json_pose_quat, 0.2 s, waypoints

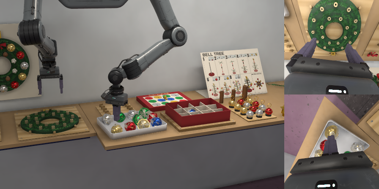R -98 -88 98, -1 1 -100, 57 82 0, 0. L 119 221 179, 0 0 -100, 0 100 0, 94. Base. Camera -1883 118 818, 93 -17 -32, -18 -98 0
{"right": {"position": [-0.098, -0.088, 0.098], "rotation": [0.004, -0.296, -0.955, -0.003], "gripper": 0.000}, "left": {"position": [0.119, 0.221, 0.179], "rotation": [0.000, 0.000, -1.000, -0.001], "gripper": 0.094}, "base": [0.000, 0.000, 0.000]}

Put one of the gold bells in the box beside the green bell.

{"right": {"rotation": [0.000, -0.300, -0.954, -0.001], "gripper": 0.040}, "left": {"position": [0.119, 0.220, 0.179], "rotation": [0.000, 0.000, -1.000, 0.000]}}
